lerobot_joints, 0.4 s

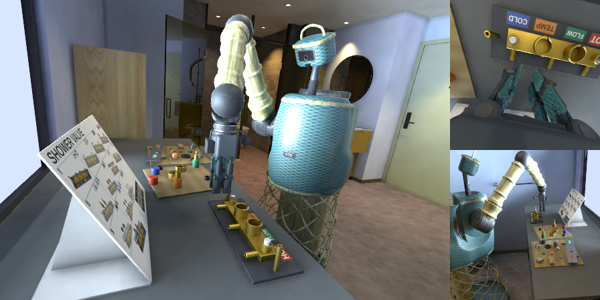R joints 141 0 30 94 -23 -53 74, 744 40 111, 0 0 -100, 58 82 0, 25. Torso joints 499. Base. Camera 1194 411 364, -75 -61 -25, -65 76 9
{"j1.pos": 141.4, "j2.pos": -0.1, "j3.pos": 30.1, "j4.pos": 94.5, "j5.pos": -22.7, "j6.pos": -53.1, "j7.pos": 73.7, "grip.pos": 22, "t1.pos": 498.9, "forward.pos": 0.0, "left.pos": 0.0, "turn_left.pos": 0.0}

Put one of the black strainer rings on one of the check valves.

{"j1.pos": 146.2, "j2.pos": 8.4, "j3.pos": 24.9, "j4.pos": 103.1, "j5.pos": -25.9, "j6.pos": -51.2, "j7.pos": 68.7, "grip.pos": 22, "t1.pos": 498.3, "forward.pos": 0.0, "left.pos": 0.0, "turn_left.pos": 0.0}
